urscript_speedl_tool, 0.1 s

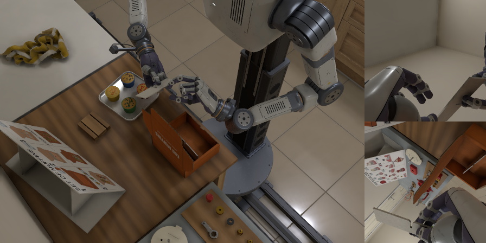R -81 1070 811, 39 -46 -80, 9 88 -47, 0, tips 15 41 125, 24 54 125, 6 54 126, -10 43 56, -22 42 51. L -32 1032 757, -99 15 5, 11 85 -52, 24, tips 15 -27 125, 24 -66 125, 6 -66 125, -10 -40 66, -22 -39 60. Base. Camera 2164, 0 85 53, 100 0 0

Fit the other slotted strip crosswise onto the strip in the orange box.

speedl(in_tool([0.000, 0.000, 0.000, 0.00, 0.00, 0.00]), a=5) # right
rq_move(255) # right
set_thumb([0.000, 0.000, 0.000]) # right
set_index([0.000, 0.000, 0.000]) # right
set_middle([0.000, 0.000, 0.000]) # right
set_ring([0.000, 0.000, 0.000]) # right
set_little([0.000, 0.000, 0.000]) # right
speedl(in_tool([0.003, 0.001, 0.119, -0.03, 0.08, -0.06]), a=5) # left
rq_move(210) # left
set_thumb([0.000, -0.024, 0.000]) # left
set_index([0.000, 0.015, 0.005]) # left
set_middle([0.000, 0.025, 0.000]) # left
set_ring([0.000, 0.000, 0.000]) # left
set_little([0.000, 0.000, 0.000]) # left
set_base([0.000, 0.000, 0.00])
